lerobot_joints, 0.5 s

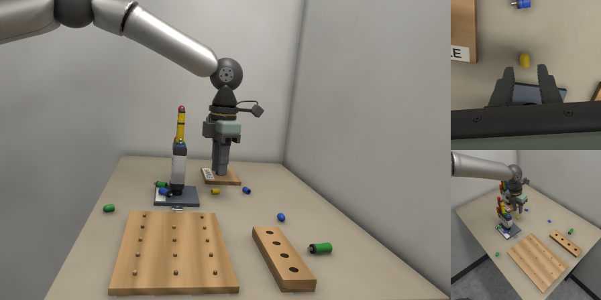R joints -27 60 -36 63 -146 -65 -23, 704 110 69, 2 0 -100, 26 -97 0, 29. Torso joints 497. Base. Camera 577 -678 281, 17 96 -20, 98 -15 10
{"j1.pos": -27.1, "j2.pos": 60.3, "j3.pos": -36.2, "j4.pos": 63.4, "j5.pos": -145.6, "j6.pos": -65.0, "j7.pos": -23.1, "grip.pos": 26, "t1.pos": 497.2, "forward.pos": 0.0, "left.pos": 0.0, "turn_left.pos": 0.0}

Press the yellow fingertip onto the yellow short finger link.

{"j1.pos": -27.1, "j2.pos": 61.9, "j3.pos": -36.7, "j4.pos": 62.6, "j5.pos": -144.2, "j6.pos": -65.4, "j7.pos": -23.5, "grip.pos": 26, "t1.pos": 498.1, "forward.pos": 0.1, "left.pos": -0.2, "turn_left.pos": 0.0}
